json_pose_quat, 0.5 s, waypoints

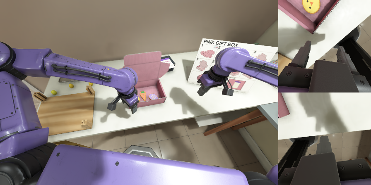R 455 -272 171, -1 0 -100, 35 -94 0, 0. L 354 89 129, 0 0 -100, -66 -75 0, 68. Base. Head 7 56. Camera 122 9 617, 55 7 -83, 12 -99 0
{"right": {"position": [0.455, -0.272, 0.171], "rotation": [0.000, -0.984, -0.180, 0.003], "gripper": 0.000}, "left": {"position": [0.354, 0.089, 0.129], "rotation": [0.000, 0.936, -0.353, -0.001], "gripper": 0.068}, "base": [0.000, 0.000, 0.000], "head": [0.125, 0.984]}

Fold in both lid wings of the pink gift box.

{"right": {"position": [0.505, -0.242, 0.175], "rotation": [0.026, -0.932, -0.353, -0.083]}, "left": {"position": [0.418, 0.190, 0.130], "rotation": [-0.001, 0.871, -0.470, 0.146]}}
